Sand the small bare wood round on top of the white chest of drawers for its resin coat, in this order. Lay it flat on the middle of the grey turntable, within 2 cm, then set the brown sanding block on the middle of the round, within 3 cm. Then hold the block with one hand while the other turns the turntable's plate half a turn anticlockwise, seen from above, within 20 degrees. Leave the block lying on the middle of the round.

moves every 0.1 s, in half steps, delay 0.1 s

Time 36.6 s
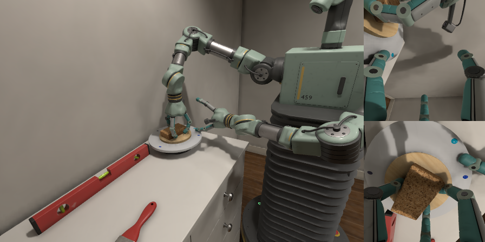C523 R489598445498600501566502425066t500446646i526521645m472522645e516502500 L523585463443508582467407486142t500582647i572455645m429459647e604573364

R504494500t500496500i505502500m496502500 L535460436
Rt500488500i522509501m481508501 L539462431i499503501
Rt500482500i528512501m474511501 L537468435i497509504
R503494501t500484501i527512501m473511501 L532476442i496509504
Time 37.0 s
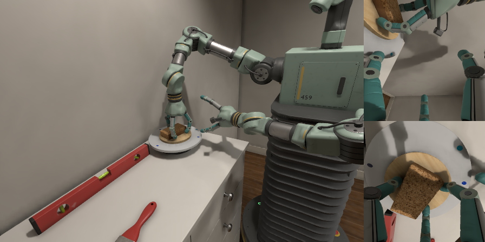C523 R490597445498600500566502425087t500438647i538526646m462526646e516502500 L529580453443509581466407486142t500582647i575450643m429459647e607566353

Rt500491500i517508500 L526482455i497507503
R501492502t500498500i508503500 L522488467
R503482501t500503500 L514492482
R503468501t500504500
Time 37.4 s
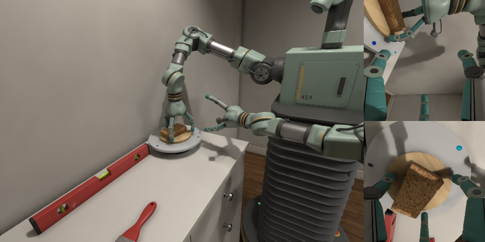C523 R490597445498600500566501425126t500426647i560535647m440535647e516501500 L533577445443508582466407486142t500582647i572459646m429459647e612564345

R503442498t500504500
R502420496
R502412492
R500418488
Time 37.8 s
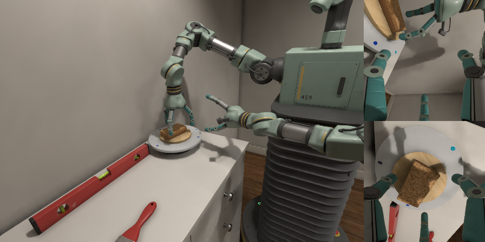C523 R489588445498600500566502425123t500430647i560535647m440535647e519497500 L533577444443508582466407486142t500582647i572459646m429459647e613564344

R500434488
R498450489
R499470494
hold
